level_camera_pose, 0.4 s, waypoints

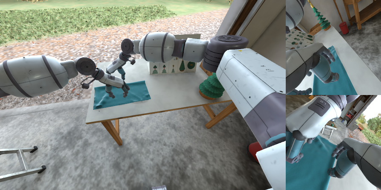R -186 487 538, -2 100 0, -98 -2 -21, 50, tips 21 23 153, 30 93 155, 6 93 155. L -155 493 405, -1 100 1, -98 0 -20, 50, tips 21 -23 153, 30 -93 154, 6 -94 154. Base. Head -10 50. Camera 564, 0 77 64, 100 0 0
R454622384498600500402498479050t500500500i500500500m500500500 L461623351499600501402500480050t500500500i500500500m500500500 B500500500 E500500

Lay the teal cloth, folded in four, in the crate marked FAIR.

R455636386497600500402498479050t500501500 L462636354500600501402500480050
